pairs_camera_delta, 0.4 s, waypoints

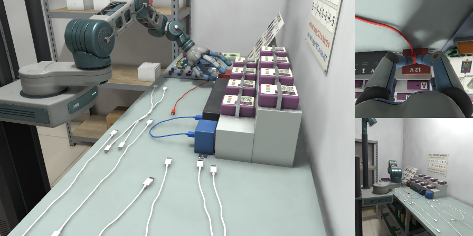R 166 -186 1352, 69 72 7, 70 -68 20, 78, tips 0 -15 156, 19 0 156, 0 83 158, -87 0 158. Base. Camera 1276, -1 -90 -44

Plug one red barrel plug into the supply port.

position x=+2 y=+0 z=-1 rotation rx=+0.0 ry=+0.2 rz=-0.2 grip=-9 thumb thumb_x=+0 thumb_y=+2 thumb_z=-5 index index_x=-12 index_y=+0 index_z=-11 middle middle_x=+0 middle_y=+0 middle_z=+0 ring ring_x=+0 ring_y=+0 ring_z=+0 | base forward=+0 left=+0 turn_left=+0.0
